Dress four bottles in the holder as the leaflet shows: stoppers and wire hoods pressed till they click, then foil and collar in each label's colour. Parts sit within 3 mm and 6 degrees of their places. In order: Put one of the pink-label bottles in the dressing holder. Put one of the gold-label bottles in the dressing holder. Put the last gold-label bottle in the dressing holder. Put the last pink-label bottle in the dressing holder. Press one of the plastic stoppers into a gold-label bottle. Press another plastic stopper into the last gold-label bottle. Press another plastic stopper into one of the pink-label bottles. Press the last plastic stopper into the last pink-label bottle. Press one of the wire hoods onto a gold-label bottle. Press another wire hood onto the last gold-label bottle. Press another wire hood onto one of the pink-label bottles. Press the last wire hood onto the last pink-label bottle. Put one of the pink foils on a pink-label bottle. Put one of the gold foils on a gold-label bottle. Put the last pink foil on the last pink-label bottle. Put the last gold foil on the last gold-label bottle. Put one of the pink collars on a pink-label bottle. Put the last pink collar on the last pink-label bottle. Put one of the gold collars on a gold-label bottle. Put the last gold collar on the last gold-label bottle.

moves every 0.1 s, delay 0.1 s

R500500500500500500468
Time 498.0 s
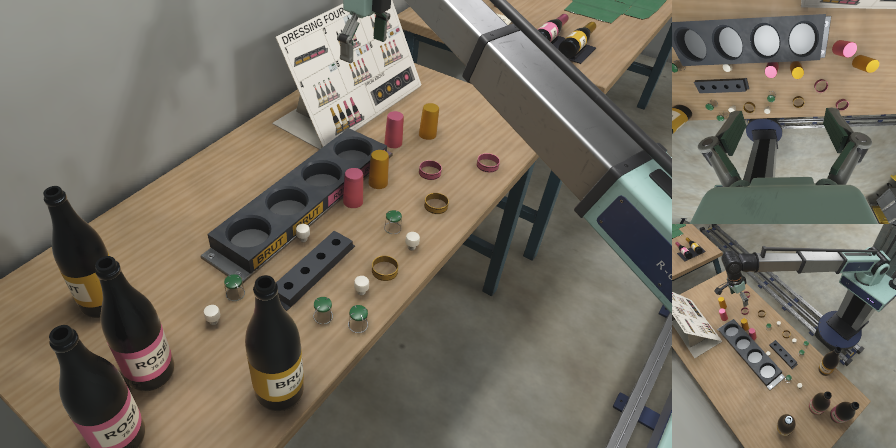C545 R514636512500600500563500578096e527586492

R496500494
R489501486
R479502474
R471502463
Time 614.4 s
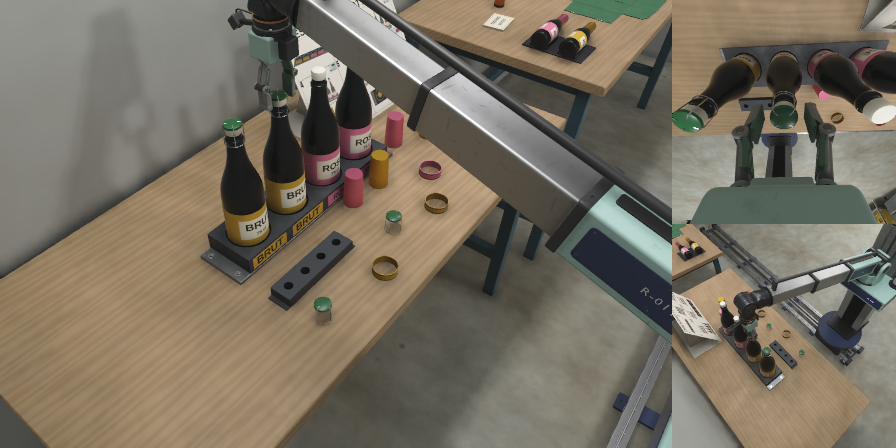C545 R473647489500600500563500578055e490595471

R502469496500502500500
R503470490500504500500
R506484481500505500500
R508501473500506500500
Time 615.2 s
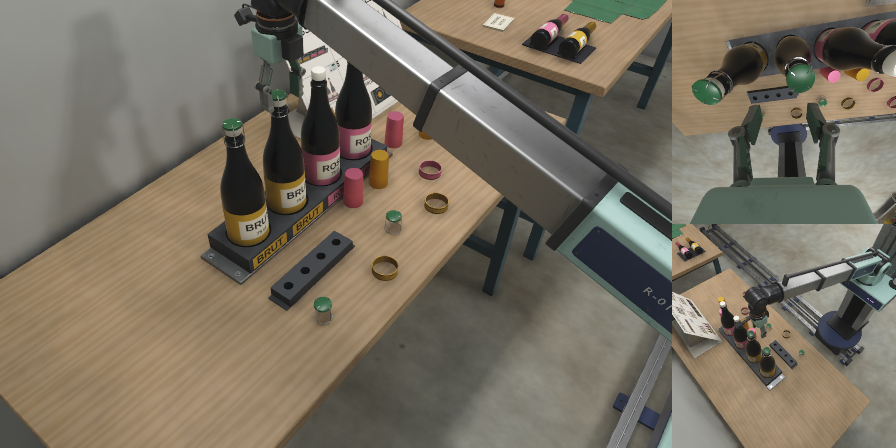C545 R477644474500600500573500569058e496595456

R514546455500513500500
R513546455500513500500
R514546455499513500500
R513545454499513500500
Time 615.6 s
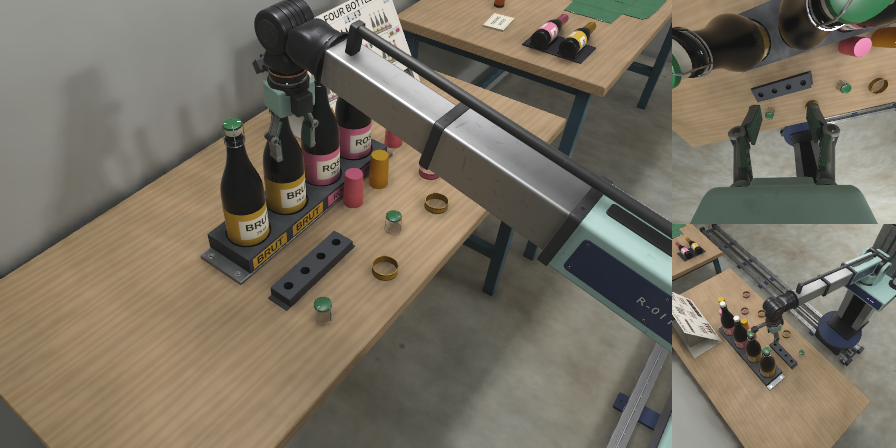C545 R482661458500600500582500557058e501610440

R514545454499513500500
R514545454500513500500
R514546454500513500500
R514546455500513500500
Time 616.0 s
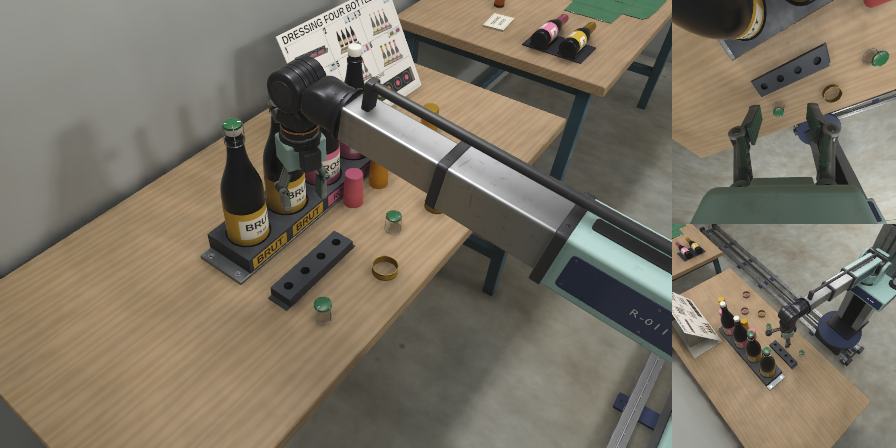C545 R487677442500600500590500543058e507624425

R513545455500512500500
R513545455500511500500
R512545460500510500500
R510543467500509500500
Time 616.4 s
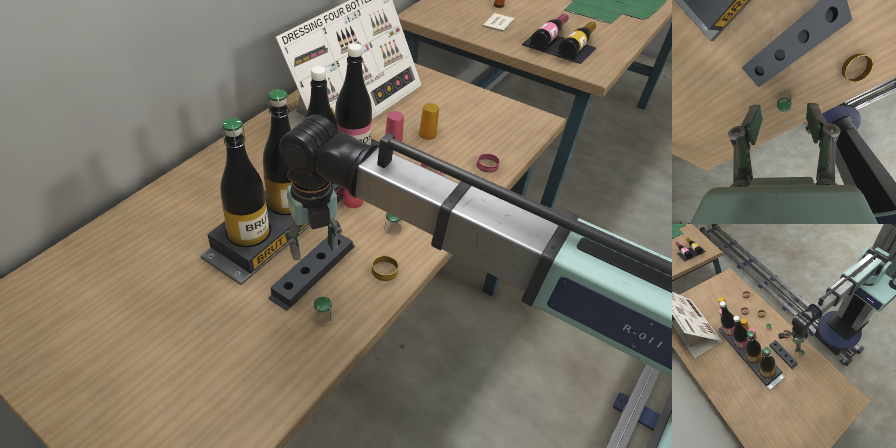C545 R491693426500600500596500529058e512638411

R507537479499507500500
R503528489499505500500
R501516496
hold
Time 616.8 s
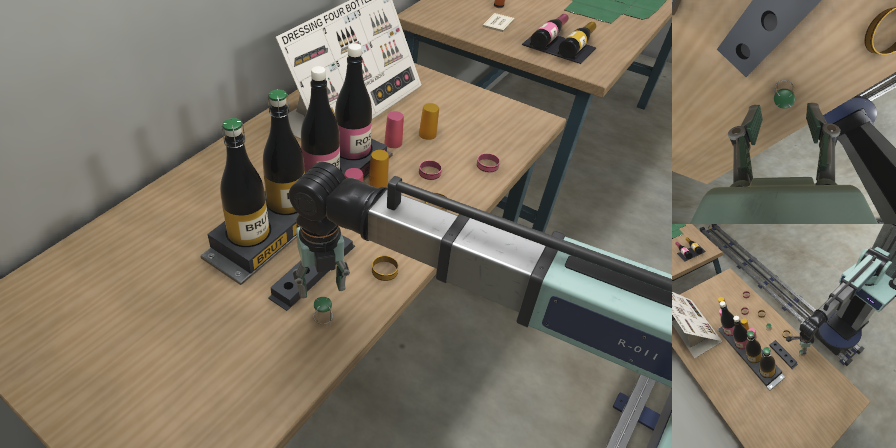C545 R493705419500600500598500521058e514648406

hold
hold
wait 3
R500507500
R500515500
